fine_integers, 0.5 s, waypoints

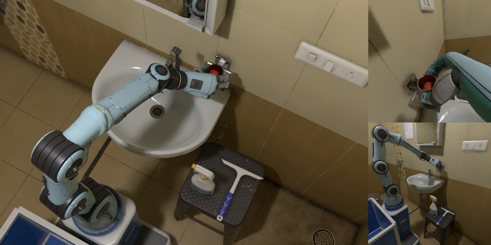R 827 -199 1012, 72 -7 -69, -1 -100 10, 48, tips 19 19 148, 28 88 149, 8 82 149, -12 51 67, -26 50 60. Camera 74 -446 2456, 34 17 -93, 47 -88 1
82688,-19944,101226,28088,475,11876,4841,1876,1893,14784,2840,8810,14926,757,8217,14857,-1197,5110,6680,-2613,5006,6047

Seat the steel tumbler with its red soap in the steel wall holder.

82666,-19980,100947,28090,468,11879,3393,1876,2393,14784,2840,8510,14926,757,8017,14857,-1237,5070,6640,-2551,4966,6065
